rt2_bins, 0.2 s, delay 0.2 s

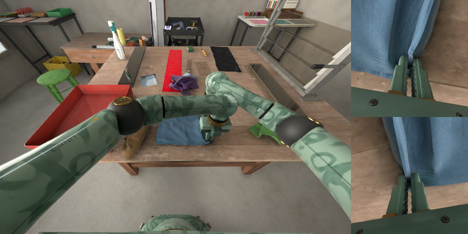R 588 -158 14, 0 0 -100, -1 100 0, 7. L 462 -152 20, 0 0 -100, 0 -100 0, 8. Base. Head 0 50. Camera 183 0 494, 64 0 -77, 0 -100 0

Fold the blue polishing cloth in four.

0 128 129 128 128 128 128 239 128 129 128 128 128 128 238 128 128 128 128 128
